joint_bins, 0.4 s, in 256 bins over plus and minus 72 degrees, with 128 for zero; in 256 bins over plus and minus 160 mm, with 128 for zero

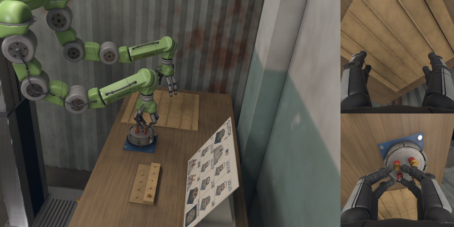R joints -19 12 40 61 128 144 -25, 546 -20 102, 2 9 -100, -98 20 0, 15, tips 19 -15 147, 18 16 147, -18 16 147, -18 -15 146. L joints 16 19 53 33 49 -133 -11, 593 342 122, 0 0 -100, -71 71 0, 126, tips 18 76 146, 18 -76 146, -18 -71 147, -18 72 147. Torso joints 777. Base. Camera 716 -1354 975, -4 86 -51, 99 9 8

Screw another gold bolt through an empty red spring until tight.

128 123 144 110 128 130 52 29 128 128 128 128 128 128 128 128 128 128 128 128 128 128 128 128 128 128 128 255 128 128 128 128 128 128 128 128 128 128 128 128 128 128 128 128
